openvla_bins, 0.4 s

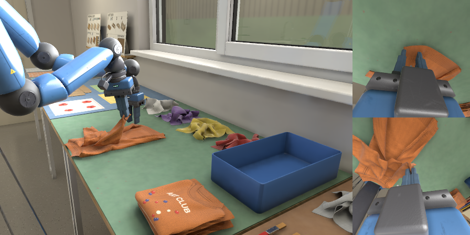R -182 -16 990, 14 91 39, 98 -8 -16, 4. L -187 10 1221, 0 94 33, 87 17 -47, 28. Base. Camera 1209, 0 -95 -32

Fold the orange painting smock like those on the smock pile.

134 122 149 123 85 110 15 128 128 128 128 128 128 77 128 128 128
